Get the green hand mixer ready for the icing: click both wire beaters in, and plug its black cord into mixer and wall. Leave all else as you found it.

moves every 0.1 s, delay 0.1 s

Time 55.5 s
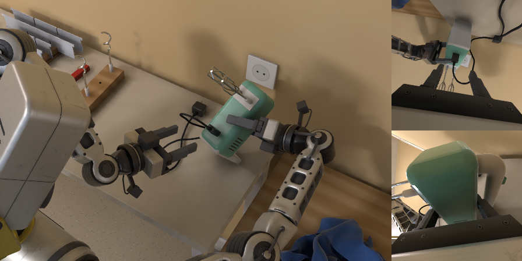C547 R526711450420524555550578538079e528709362 L493701429577521560437509577061e409643435

L476513522476489482500e487516529
R498501498 L477515526474487480500
R496500497500498500500 L478517527473486480500
R494498495501497498500 L481516527473486480500
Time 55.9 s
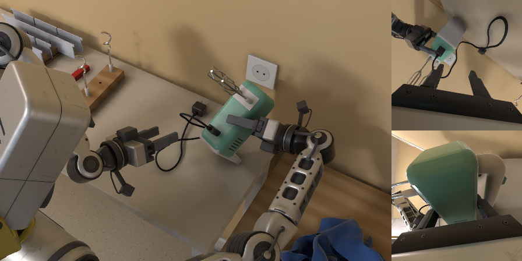C547 R526711450420525555550578538079e529709361 L482707439572524565434552554061e403652449

R491496491504495495500 L485515525474485480500
R487495487506492492500 L489514524475484480500
R484494482510489489500 L495512523476483480500
R482494480513488487500 L499511523477482480500
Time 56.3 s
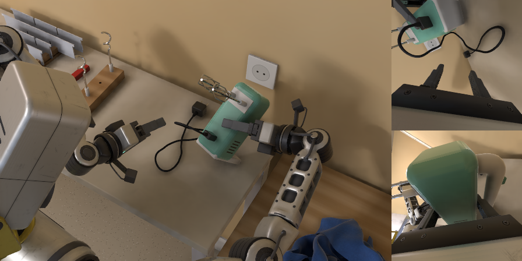C547 R522711446419530550555569548079e530711357 L477713451565530570448584511061e397665459

R483496478516488487500 L504511522477481480500e501523509
R485498477518487488500 L508510521478480480500
R488502476518487489500 L512509519478480481500
R490505476519488489500 L514509518478479481500
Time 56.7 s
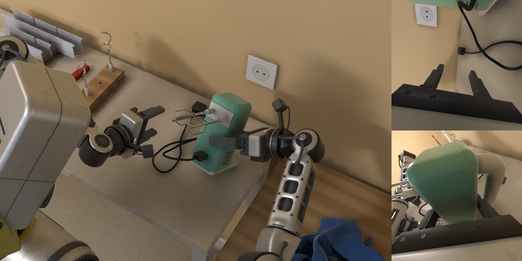C547 R515711436417537542556543571079e532714349 L479718461553538576478592468061e398675463

R492510476519488490500 L515509518478479481500
R494512477518488491500 L516509517478479481500
R496512481515490493500 L516509518478479481500
R497509486513492495500 L516509517478479481500
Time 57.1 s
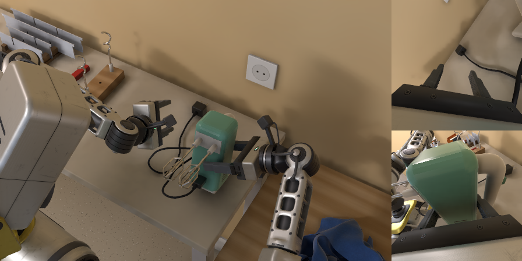C547 R511717426417541537546512588079e532719341 L486722469541552575519576438061e403685463

R499507490509495497500 L516509517478479481500
R500504494505497499500 L516509517478479481500
R500501497 L516509516478480481500
R500499499501500501500 L516508516479480481500
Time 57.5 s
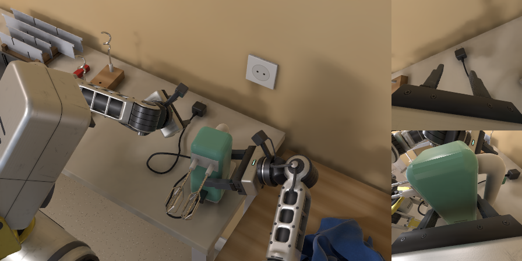C547 R511721423416541536540500592079e532721339 L494727477534566567559541430061e407693462

L515507514481481483500
L513506512484484486500
L510504509489489490500
L506502505493494493500
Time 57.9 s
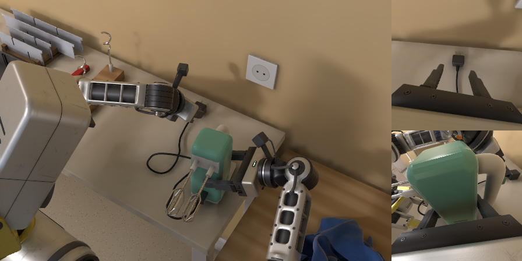C547 R511721423416540537540500592079e532721338 L500730483534575556582506443061e411698460

L502501502497497497500
hold
hold
hold
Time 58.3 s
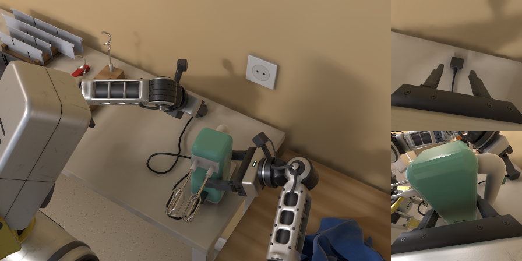C547 R511721423416540537540500592079e532721338 L501730484534576554584500446061e411698460

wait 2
L499499499
hold
L500499500
L500499500
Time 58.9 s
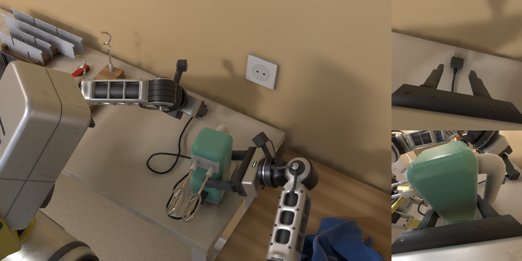C547 R511721423416540537540500592079e532721338 L501730484534576555584501446061e411698460

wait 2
L500501501
L501503502
L502507504
L503510506
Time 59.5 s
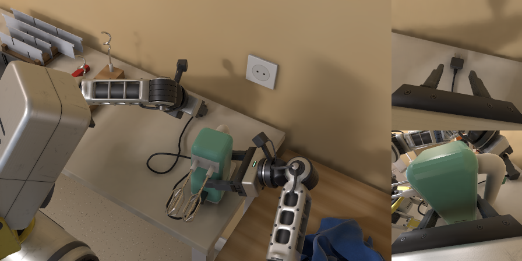C547 R511721423416540537540500592079e532721338 L502731484535576555584501446061e411699460

L505512508499500499500
L506513509
L505512508
L504510507
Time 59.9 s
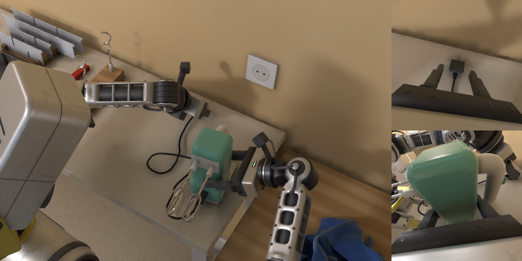C547 R511721423416540537540500592079e532721338 L504737488535577554584499446061e413701459

L502507505
R499500500500499500522 L501504503500500500460
L501501501500500500460
L500500500500500500460
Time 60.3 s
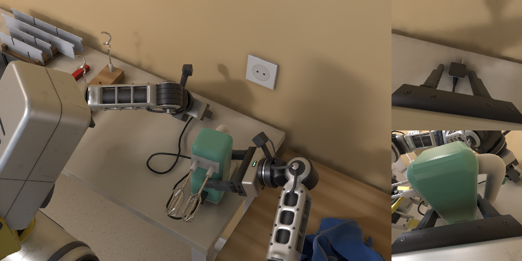C547 R510721423416540536539499592101e532721339 L505739490535577554584499446039e414702458

R500502500 L500500500500500500490
L500500500500500500490
L500500500500500500490
hold
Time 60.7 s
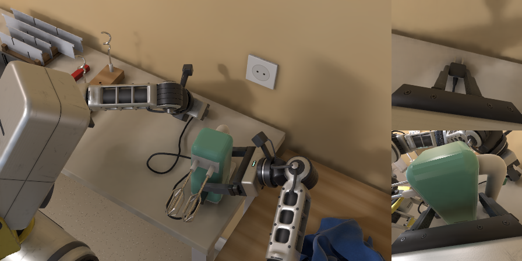C547 R510721423416540536539500592101e532721339 L505739490535577554584499446035e414702458

R502499499 L500499500
R505498498 L500496500
R510495495 L500492500
R514493493 L499488501
R519491492 L495483502500498500500
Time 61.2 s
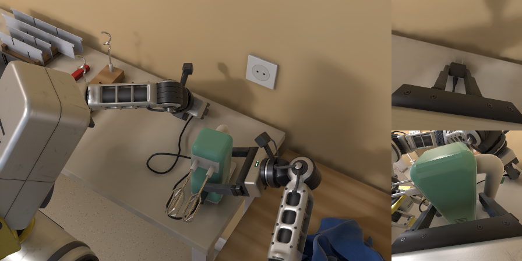C547 R514720421416540536539500592101e533720338 L505737490535577554584499446035e414701458

R521490491 L490478505500496500500
R522489491 L481472510500492500500
R521489491 L471467515500488500500
R519491492 L462464519500485500500
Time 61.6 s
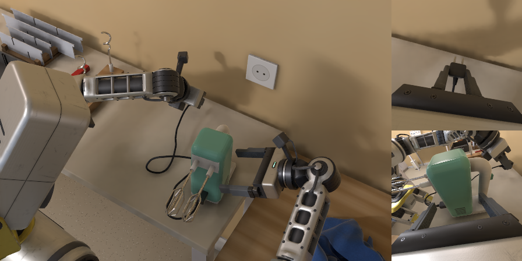C547 R523715417416540536539500592101e534716339 L499726493530577557589499454035e410695461

R516493493 L458462520500484500500
R510495496 L460464519500484501500
R506497498 L466469516500486501500
R503499499 L476479512500490500500
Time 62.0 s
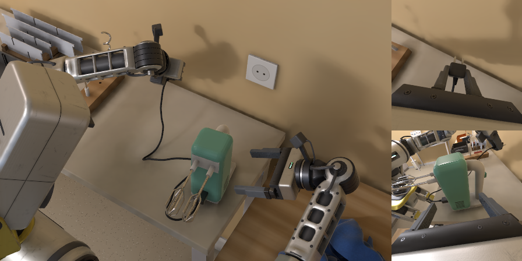C547 R529713415416540536539500592101e534713340 L481710501516577562597500476035e403687464

L485488508500494500500
L493494503
hold
hold
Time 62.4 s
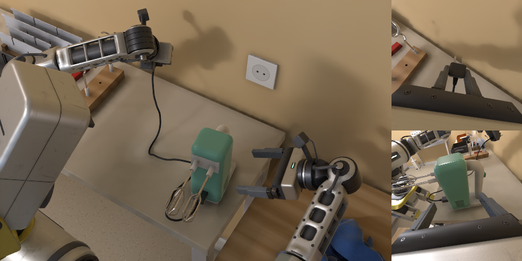C547 R529712414416540536539500592101e534713340 L476706504511577563599500483035e401686464

hold
hold
hold
L501501500
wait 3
B500500496
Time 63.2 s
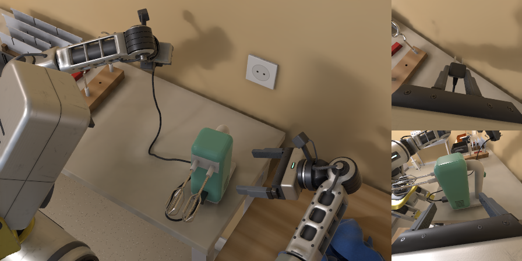C547 R529712414416540536539500592101e534713340 L476706504511577563599500483035e401686464

B501500484
B503500468
R501500499 L502500499 B505500453
R501500498500501500500 B506500442
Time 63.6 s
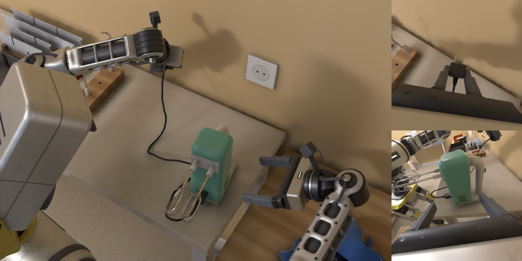C547 R535712405419540543547500588101e534713330 L490706499517577562597499474035e412686465

L502500499 B506500435
B506499433
B506499435
B505500443
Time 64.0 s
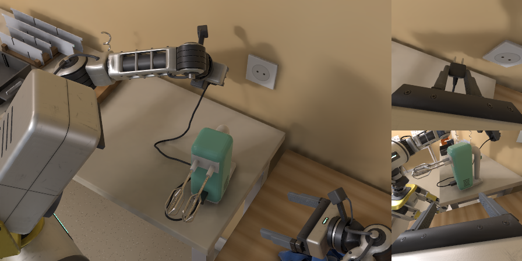C547 R545712380430540559565500576101e528713307 L520706481529577557590500456035e437686464

B504500455
L499499501 B503500470
R500500501 L499499501 B502500486
R500500502 L498500502
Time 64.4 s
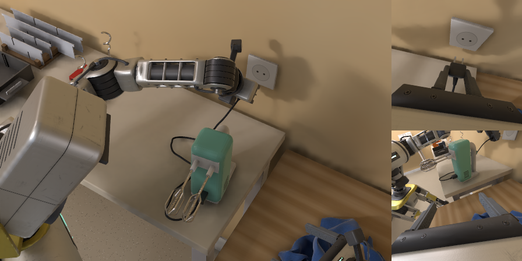C547 R548712368436540566572500569101e524713297 L533706471534577554585500447035e449686463

R500499502500499500500
hold
hold
R500500500 L501499501
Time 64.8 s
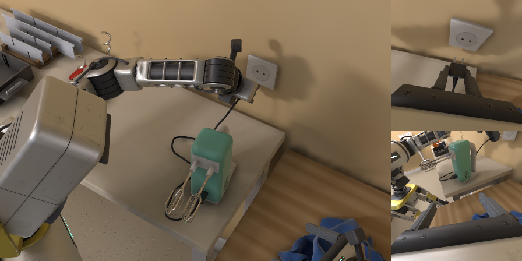C547 R548712368436540565571500570101e525713298 L533706472534577554585500447035e448686463

L502498503
L504496505
L506495507501501500500
L508495508
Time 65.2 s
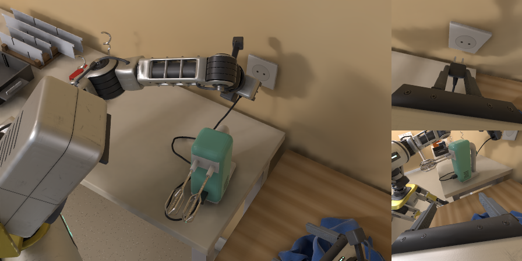C547 R548712368436540565571500570101e525713298 L534705474534576554585500447035e449685462

L508495509
L507496510
L507498510
L507499510
